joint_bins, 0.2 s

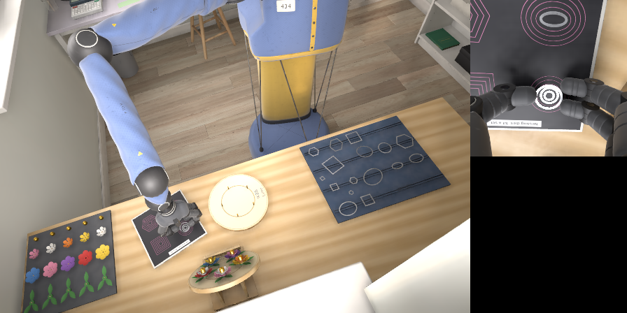R joints 104 52 -126 85 -66 11 4, 801 -529 798, -2 1 -100, -48 88 2, 28, tips 0 -26 158, 15 24 159, -15 26 160. Torso joints 657. Base. Camera 1193 -225 1848, -53 -7 -84, 7 99 -13

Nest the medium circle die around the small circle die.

126 128 128 127 129 127 128 44 128 128 128 128 128 128 128 128 128 128 128 128 128
